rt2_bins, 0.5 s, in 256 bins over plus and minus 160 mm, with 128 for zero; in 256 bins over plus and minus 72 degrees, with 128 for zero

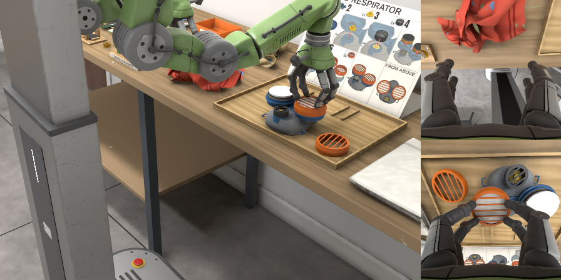R 480 -270 101, 1 0 -100, -8 100 0, 48, tips 18 -33 146, 18 31 146, -18 32 146, -18 -32 146. L 355 154 146, 0 0 -100, 0 -100 0, 126, tips 18 74 147, 18 -74 147, -18 -74 147, -18 74 147. Base. Camera -506 -1108 716, 53 68 -51, 79 -61 0

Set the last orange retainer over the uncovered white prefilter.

0 128 127 144 128 128 128 101 128 119 128 128 135 127 128 134 127 128 122 128 129 128 128 128 128 128 0 128 128 128 128 128 128 128 128 128 128 128 128 128 128 128
